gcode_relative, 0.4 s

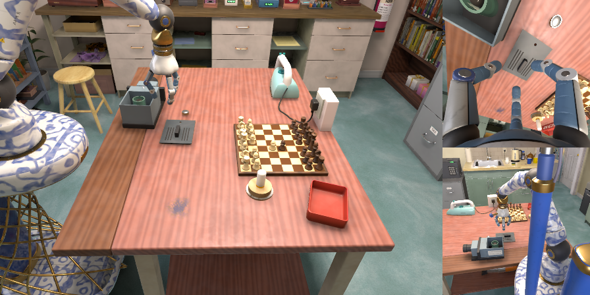R 458 234 148, -4 1 -100, 100 -2 -4, 58, tips 0 -37 147, 32 18 146, -32 19 147. Base. Camera 647 -691 637, 0 79 -61, 100 1 2

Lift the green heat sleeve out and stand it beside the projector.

G91 G1 X-68.0 Y41.0 Z0.7 A-0.2 B-1.4 C0.0 S58.4
